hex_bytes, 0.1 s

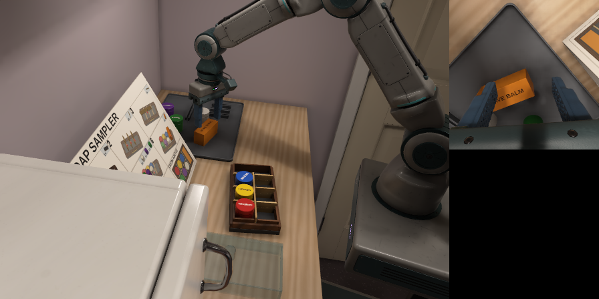R -10 562 933, 0 100 0, -71 0 -70, 63. Camera 1521, 4 58 81, 100 -7 0

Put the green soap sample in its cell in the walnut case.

6DA7F48148008008006C6
